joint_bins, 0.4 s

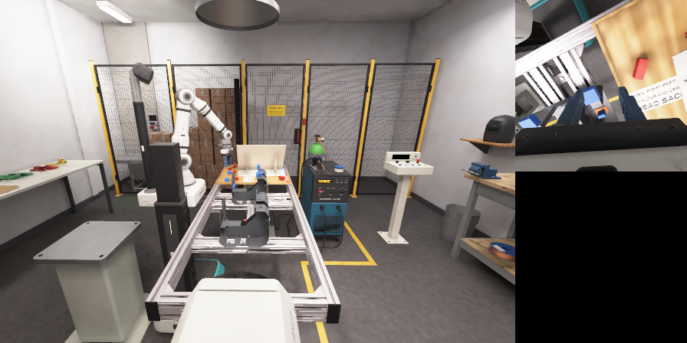R joints 53 4 135 -1 41 56, 257 -271 210, -1 -1 -100, 95 -33 -1, 51. Torso joints 605. Base. Camera -1298 -544 638, 95 3 -30, 3 -100 0

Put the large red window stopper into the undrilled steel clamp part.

83 152 101 128 131 185 118 128 128 128 128
